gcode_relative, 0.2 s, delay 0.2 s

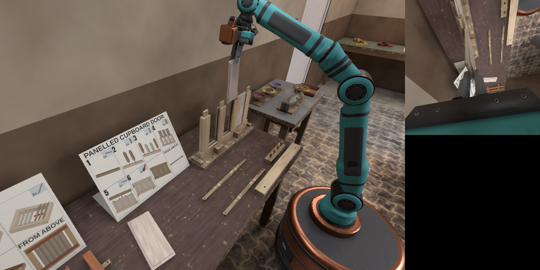R 706 216 493, 0 27 -96, -100 1 0, 11. Base. Camera 195 1075 774, 51 -64 -58, -77 -64 3

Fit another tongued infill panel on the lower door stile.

G91 G1 X5.3 Y-0.1 Z0.3 A0.0 B0.0 C0.0 S0.0
